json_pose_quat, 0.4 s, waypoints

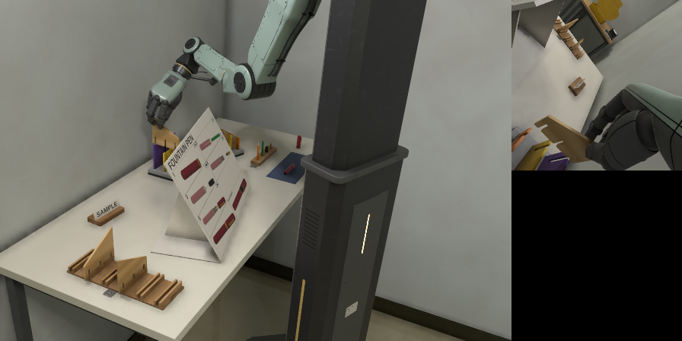R 603 79 187, 25 19 -95, -40 91 8, 0, tips 19 46 148, 30 64 150, 3 63 149, -14 52 67. Base. Camera -762 905 817, 66 -61 -45, -65 -75 6
{"arm": {"position": [0.603, 0.079, 0.187], "rotation": [0.144, -0.198, 0.967, 0.071], "gripper": 0.000, "thumb": [0.019, 0.046, 0.148], "index": [0.030, 0.064, 0.150], "middle": [0.003, 0.063, 0.149], "ring": [-0.014, 0.052, 0.067]}, "base": [0.000, 0.000, 0.000]}

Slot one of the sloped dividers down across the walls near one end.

{"arm": {"position": [0.604, 0.079, 0.162], "thumb": [0.022, 0.077, 0.134], "index": [0.027, 0.047, 0.143], "middle": [0.007, 0.050, 0.141]}}
